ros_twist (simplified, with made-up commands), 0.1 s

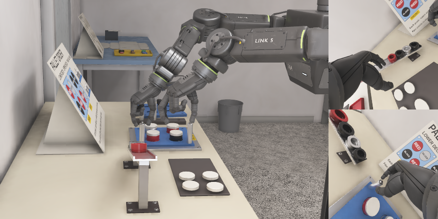R 613 56 79, 0 0 -100, 97 26 0, 15, tips 13 21 104, 13 58 105, 6 37 60, -8 34 53, -18 33 49. L 542 307 166, 0 0 -100, -100 0 0, 49, tips 12 -8 105, 20 -70 105, 5 -70 105, -8 -34 55, -18 -33 50. Camera 706 1355 476, -12 -96 -26, -99 11 3

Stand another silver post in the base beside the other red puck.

right_twist: {linear: {x: -0.010, y: -0.061, z: 0.106}, angular: {x: 0.00, y: 0.00, z: 0.04}}
right_gripper: {position: 0.015}
right_thumb: {thumb_x: 0.000, thumb_y: 0.000, thumb_z: 0.000}
right_index: {index_x: 0.000, index_y: 0.000, index_z: 0.000}
right_middle: {middle_x: 0.000, middle_y: 0.000, middle_z: 0.000}
right_ring: {ring_x: 0.000, ring_y: 0.000, ring_z: 0.000}
right_little: {little_x: 0.000, little_y: 0.000, little_z: 0.000}
left_twist: {linear: {x: 0.000, y: 0.000, z: 0.000}, angular: {x: 0.00, y: 0.00, z: 0.00}}
left_gripper: {position: 0.049}
left_thumb: {thumb_x: 0.000, thumb_y: 0.000, thumb_z: 0.000}
left_index: {index_x: 0.000, index_y: 0.000, index_z: 0.000}
left_middle: {middle_x: 0.000, middle_y: 0.000, middle_z: 0.000}
left_ring: {ring_x: 0.000, ring_y: 0.000, ring_z: 0.000}
left_little: {little_x: 0.000, little_y: 0.000, little_z: 0.000}
